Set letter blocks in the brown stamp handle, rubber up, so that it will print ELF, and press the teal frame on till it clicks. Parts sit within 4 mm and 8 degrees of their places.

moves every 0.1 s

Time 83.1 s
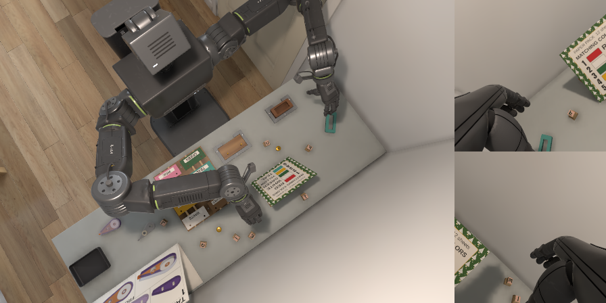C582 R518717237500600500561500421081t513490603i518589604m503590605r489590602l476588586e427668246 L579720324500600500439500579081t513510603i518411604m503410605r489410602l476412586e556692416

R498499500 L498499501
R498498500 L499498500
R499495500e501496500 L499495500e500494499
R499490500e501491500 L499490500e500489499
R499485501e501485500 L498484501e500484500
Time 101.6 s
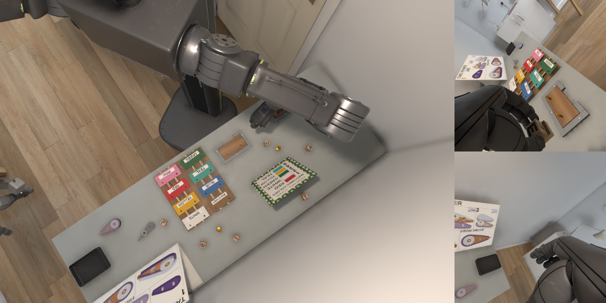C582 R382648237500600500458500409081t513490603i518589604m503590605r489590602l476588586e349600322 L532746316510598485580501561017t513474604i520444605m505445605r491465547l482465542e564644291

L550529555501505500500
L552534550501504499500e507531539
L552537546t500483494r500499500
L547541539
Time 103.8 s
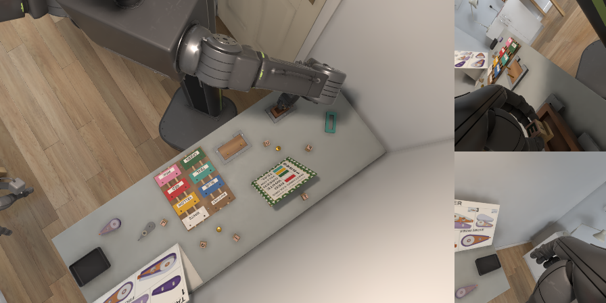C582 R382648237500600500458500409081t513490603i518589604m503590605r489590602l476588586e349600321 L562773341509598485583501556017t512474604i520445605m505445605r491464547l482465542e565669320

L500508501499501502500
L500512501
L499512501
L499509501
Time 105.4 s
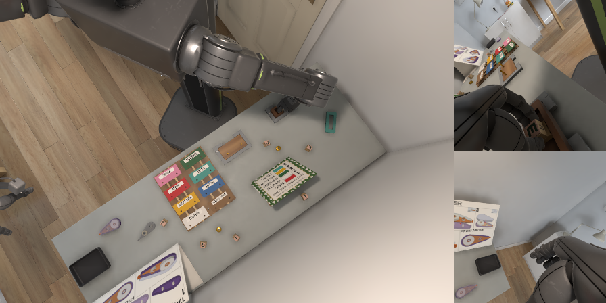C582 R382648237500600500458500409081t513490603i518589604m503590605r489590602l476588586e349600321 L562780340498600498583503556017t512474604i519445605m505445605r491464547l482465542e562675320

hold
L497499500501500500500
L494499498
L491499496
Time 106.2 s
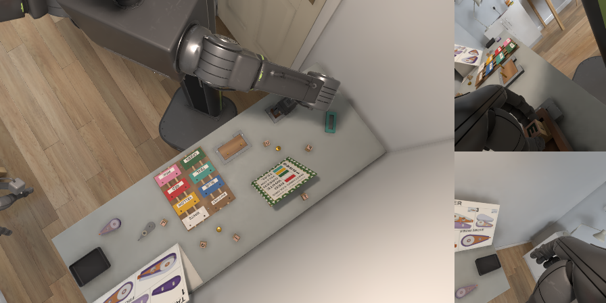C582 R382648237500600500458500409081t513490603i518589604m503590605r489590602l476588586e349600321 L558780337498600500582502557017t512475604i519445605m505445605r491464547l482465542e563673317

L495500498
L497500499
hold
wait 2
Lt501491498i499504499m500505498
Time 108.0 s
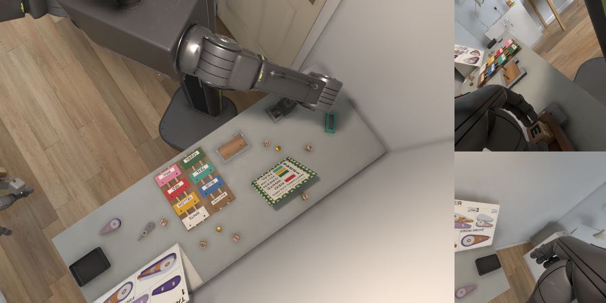C582 R382648237500600500458500409081t513490603i518589604m503590605r489590602l476588586e350600321 L557778337497600500582502557028t513481605i519441605m505440605r491467553l482467548e563672316

L480472483500499500500l500500501
L466477469500497500500t500505500i501494501m500495500l500500501
L454483457500496500500t500506500m500494500
L447489451500495500500i500495500
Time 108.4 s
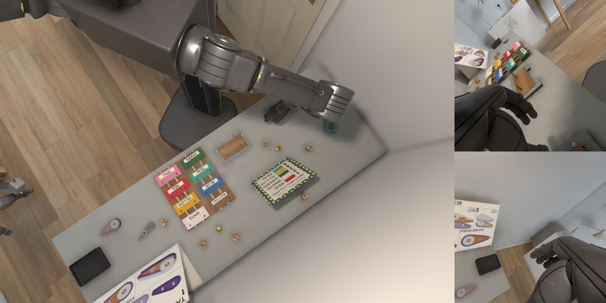C582 R382648237500600500458500409081t513490603i518589604m503590605r489590602l476588586e349600321 L548770328499600500581501559036t513485605i520436606m505436605r491467555l482466549e566662306

L444493447499495501500
L444495447499495501500
L443496447500495501500
L443496447500495500500
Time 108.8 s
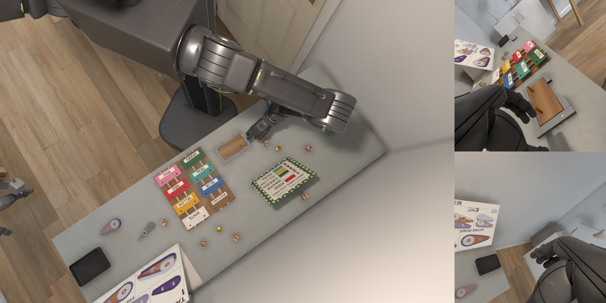C582 R382648237500600500458500409081t513490603i518589604m503590605r489590602l476588586e349600322 L526769307499600499576501565040t512487605i520435605m505434605r491467555l482466549e565658298

L443496447500495500500
L443497447500495500500
L443497447500495501500
L443498447500495501500
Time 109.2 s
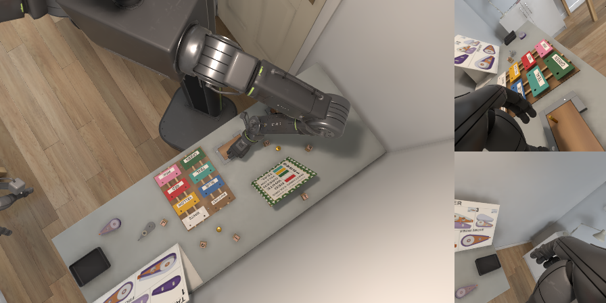C582 R382648237500600500458500409081t513490603i518589604m503590605r489590602l476588586e349600322 L506768288499600500572501569040t512487605i520434605m505434605r491467555l482466549e563660295

L444498447499495501500
L444498448499495500500
L443498447500495500500
L443499447500495500500
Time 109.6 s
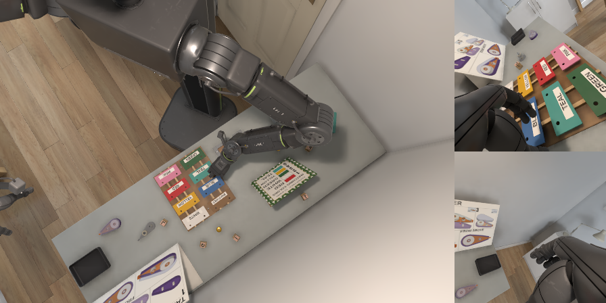C582 R382648237500600500458500409081t513490603i518589604m503590605r489590602l476588586e349599322 L487768269499600499568501574040t512487605i520434605m505434605r491467555l482466549e558670292

L443500447500496500500
L444500448500496500500
L444500448500495500500e458530471
L444501448500495500500e453527470
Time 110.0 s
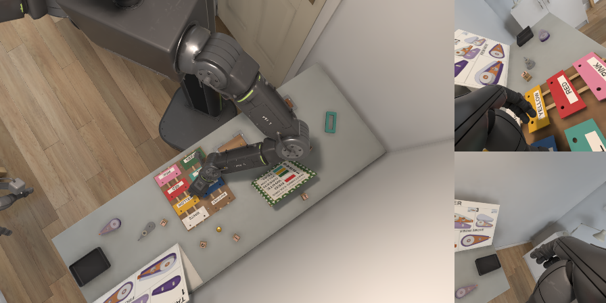C582 R382648237500600500458500409081t513490603i518589604m503590605r489590602l476588586e349599322 L467769250499600500564501577040t512487605i520434605m505434605r491467555l482466549e546682284

L444501447499495499500e449524470
L444501447499495499500
L444502447499495500500
L445503449500495500500
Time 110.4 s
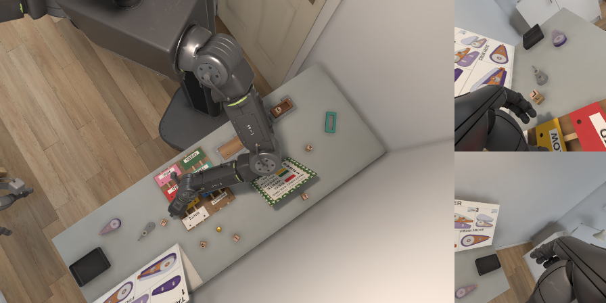C582 R382648237500600500458500409081t513490603i518589604m503590605r489590602l476588586e349599322 L448770231500600500559500581040t512487605i520434605m505434605r491467555l482466549e527690274

L449505452500495500500
L456505459499496500500
L465506468499496500500
L477504479
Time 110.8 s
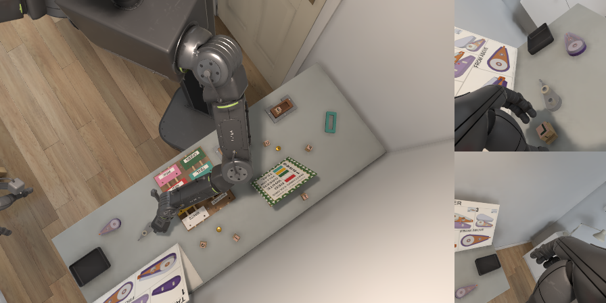C582 R382648237500600500458500409081t513490603i518589604m503590605r489590602l476588586e349599322 L433772217500600500555500583040t512487605i520434605m505434605r491467555l482466549e507693268

L489502490
L498501497
hold
L501500501
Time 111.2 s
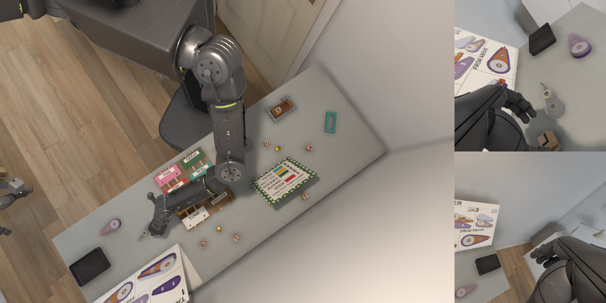C582 R382648237500600500458500409081t513490603i518589604m503590605r489590602l476588586e349599322 L431772215500600500555500584040t512487605i520434605m505434605r491467555l482466549e502694268

hold
L501501500
L503503498500499500500
L504507496t500495500i500505500m500505500l501501501
L505513495500499500500t500492499i500502500m500503499
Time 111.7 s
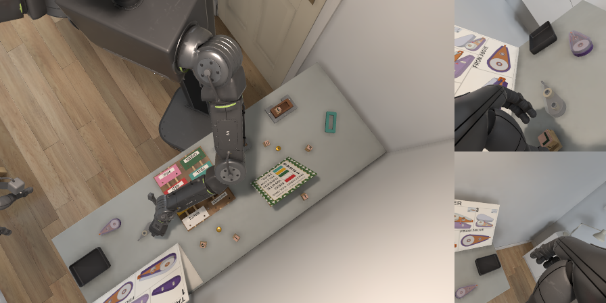C582 R382648237500600500458500409081t513490603i518589604m503590605r489590602l476588586e349599322 L432774215500600500554500584039t513486605i520435605m505435605r491467555l482467549e502694268

L504518496t500496500m500502500
L502521498t500497500i500501500m500501500e482504502
L501519500t501492498i500505499m500504499r500499499l500500499e482504502
L500515501t500499500i500501500m500501500r500499500l500499500e485503502
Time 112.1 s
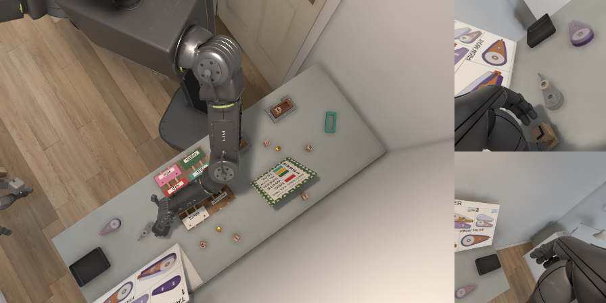C582 R382648237500600500458500409081t513490603i518589604m503590605r489590602l476588586e349599322 L432780213500600500554500584031t513481605i520438605m505438605r491467555l482467550e497695269

L501509502t500503500i500501500m500501500l500500501e489502502
Lr500500501l500500501e493501501
L501501501
hold
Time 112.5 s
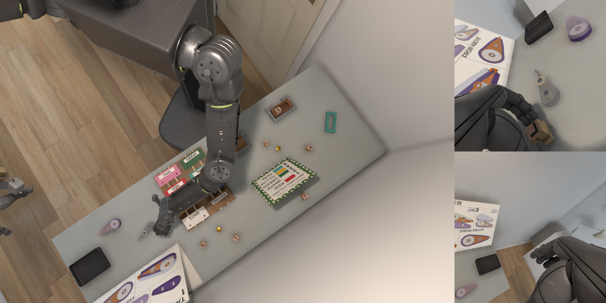C582 R382648237500600500458500409081t513490603i518589604m503590605r489590602l476588586e349599322 L433783213500600500554500584030t513482604i520440605m505439605r492466556l482467550e495696270

hold
hold
Lt500495500i500504500m500504500
hold
Lt500495500i500504500m500504500
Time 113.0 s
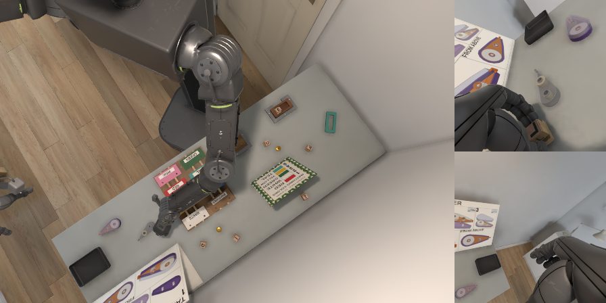C582 R382648237500600500458500409081t513490603i518589604m503590605r489590602l476588586e349599322 L433783213500600500554500584026t513480604i520442605m505441605r492466556l482467550e494696270

Lt500496500i500504500m500504500
Lt500496500i500504500m500504500
Li500504500m500504500
Lt500501500i500502500m500504500
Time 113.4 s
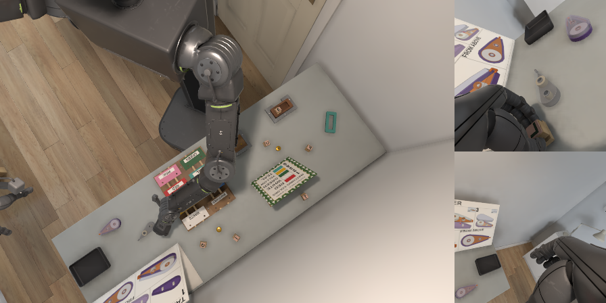C582 R382648237500600500458500409081t513490603i518589604m503590605r489590602l476588586e349599322 L433783213500600500554500584017t513476605i520447605m505446605r492466556l482467550e494696270

Lt500496499m500501500l500500499
Lt501488497i499503499m500503498r500500498l500500498
Lt502481494i499506498m500506497l501500498
R501503504500498500500 L500494501i499507497r500500497l501500498
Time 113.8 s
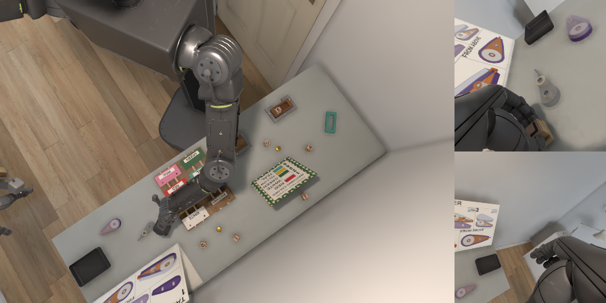C582 R382648237500600500458500409081t513490603i518589604m503590605r489590602l476588586e349599322 L433783213500600500554500584015t513473604i519446605m505447605r492466554l482467549e494696269

R501509508500495500500 L500484501i499509497m500509496l501500498
R502519514500490500500 L505474505r500500498
R503529521500485500500 L515467513499499500500r500500498l500500498
R503541526500481500500 L530467524498499501500r500500498
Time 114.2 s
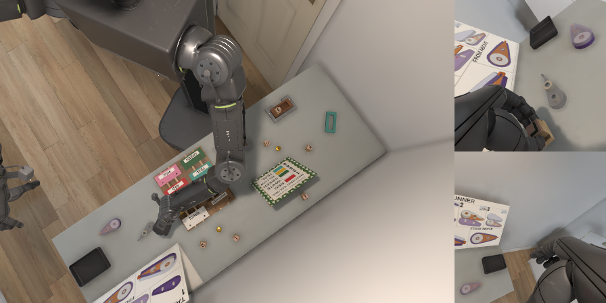C582 R383656241500600500470500405081t513490603i518589604m503590605r489590602l476588586e345602324 L435775215500600499553501585014t513473604i520447605m506447605r492466551l482467546e502694269

R504550530500478500500 L543471535498498501500
R504557531500477499500 L553476542498498502500m499508497r500500498l500499498e570487518
R504560531500477499500 L557480545498498502500e568483522
R504561531500477499500 L559483546498498502500e564479524
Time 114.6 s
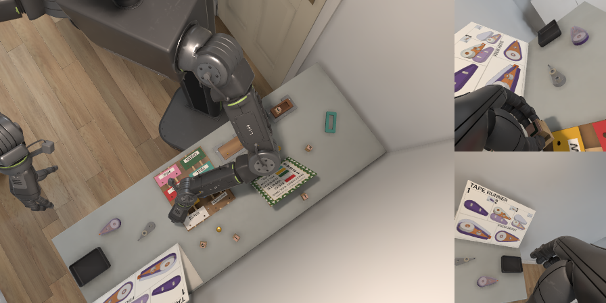C582 R384675251500600500497500400081t513490603i518589604m503590605r489590602l476588586e336612330 L453766229498600496551505586014t513474604i520447605m505447605r492466549l482466544e526690274

R504562530500477500500 L559486546498498502500r500499498l500499499e559475527
R504560529500479500500 L559487546498498502500e555471527
R504556527500480500500 L559487547498498501500
R503546523500483499500 L560488547497498501500
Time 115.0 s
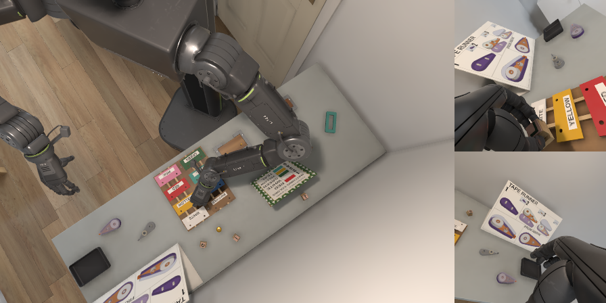C582 R385696261499600500522500403081t513490603i518589604m503590605r489590602l476588586e331623333 L473762244496600492548508587014t513474604i520447605m505447605r492466548l482465543e546681284

R502535519500487499500 L560489547497498501500
R501523513500491500500 L560491547498499502500
L559491548498499502500
L560493548498498502500
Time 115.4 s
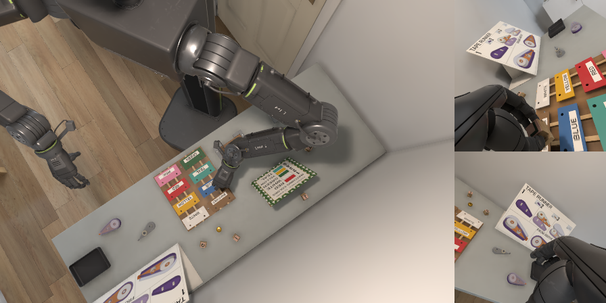C582 R386704265500600499532500405081t513490603i518589604m503590605r489590602l476588586e329629335 L494758260494599489546513588014t513474604i520447605m505447605r492466548l482465543e559666291

L560494547497498501500
R500500502 L558496546498498501500
L554497543498499501500
L546499537498499501500
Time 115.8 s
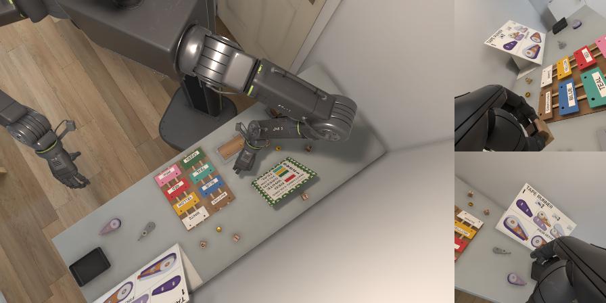C582 R386704265500600500532500405081t513490603i518589604m503590605r489590602l476588586e329629335 L514757274493599485544516588014t513474604i520447605m505447605r492466548l482465543e563653292

R500499501 L537502530498499501500
L525503521
hold
L505501505
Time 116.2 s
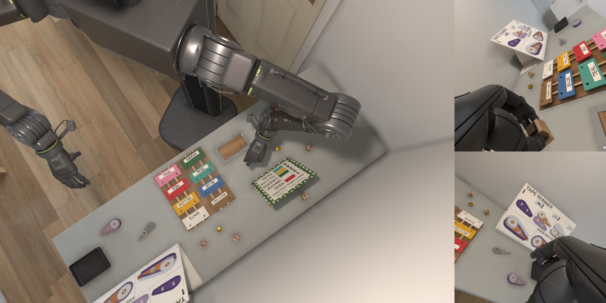C582 R386704265500600500532500405081t513490603i518589604m503590605r489590602l476588586e329629335 L522757281492598484543518588014t513474604i520447605m505447605r492466548l482465543e564652293

hold
hold
Lt500484495r500499499l500500499
hold
hold
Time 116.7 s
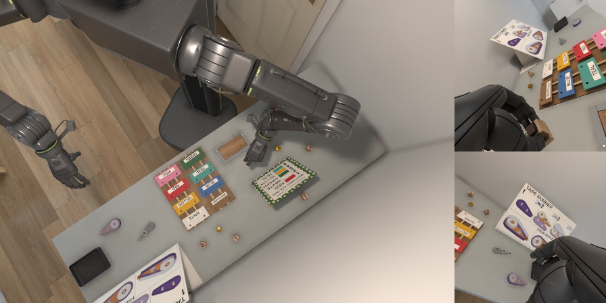C582 R386704265500600500532500405081t513490603i518589604m503590605r489590602l476588586e329629335 L522757281493598484543518588014t513474604i520447605m505447605r492465547l482465543e564652293

R499499503
Re500496501
hold
hold
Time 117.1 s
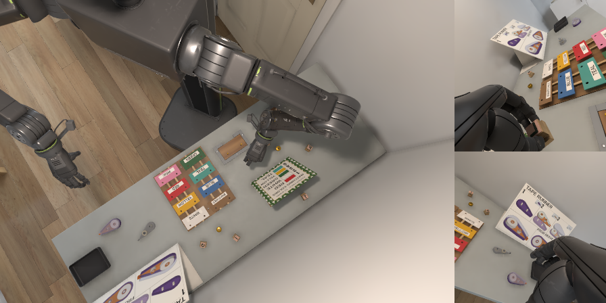C582 R386704265500600500532500405081t513490603i518589604m503590605r489590602l476588586e329628335 L522757281493598484543518588014t512474604i519447605m505447605r492465547l482465543e564652293

hold
hold
B501500505
B504500513
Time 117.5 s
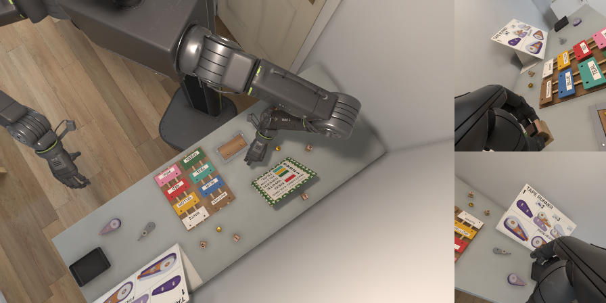C582 R386704265500600500533500406081t513490603i518589604m503590605r489590602l476588586e329628334 L522757281493598484543518589014t512474604i519447605m505447605r492465547l482465543e564652293

Lt502483494r499499500 B507501523
B509501532
B511501541
B514501550
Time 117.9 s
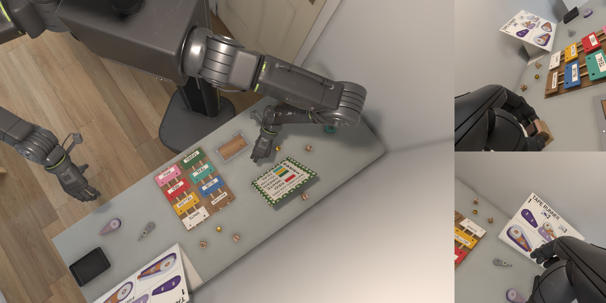C582 R396704253500600500543500410081t513490603i518589604m503590605r489590602l476588586e331628319 L529757285494598483533518593014t512474604i519447605m505447605r491464547l481465543e569652300

B516502557
B518503563
B519503569
B520503574
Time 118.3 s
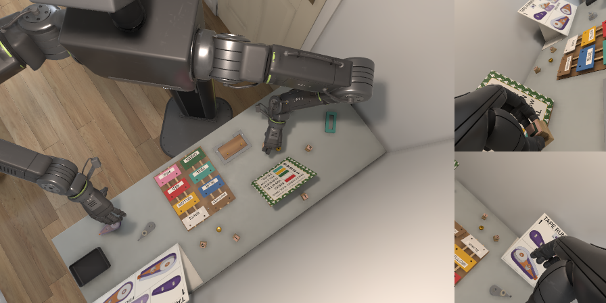C582 R415704236500600500560500420081t513490603i518589604m503590605r489590602l476588586e338628290 L540757293498598483514518597014t512474604i519447605m505447605r491464547l481465543e576652315

B521503578
B522503580
B523503581
B523503581
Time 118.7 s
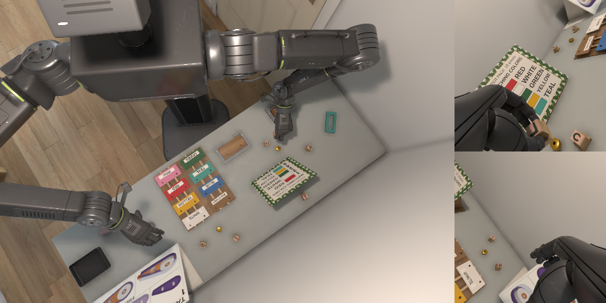C582 R444704222500600499577500437081t513490603i518589604m503590605r489590602l476588586e356628255 L551757307502598482490518598014t512474604i519447605m505447605r491464547l481465543e581652336

B522503580
B521503578
R500499502500500500500 B520503575
B519503570
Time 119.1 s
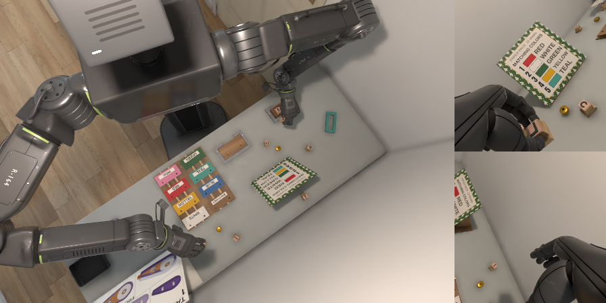C582 R474704214500600500590500456081t513490603i518589604m503590605r489590602l476588586e381628226 L558757322506598483468518593014t512474604i519447605m505447605r491464547l481465543e580652358

B518503564
B516502558
B514501551
B512501543
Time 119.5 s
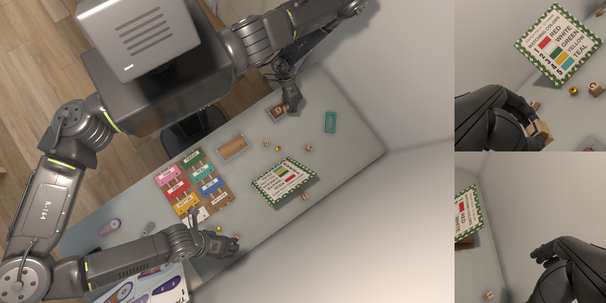C582 R494704213500600500596500470081t513490603i518589604m503590605r489590602l476588586e404628208 L561758332508598485454518587014t512474604i519447605m505447605r491464547l481465543e577652373

R497499501 B510501534
B507501524
B504500514
hold
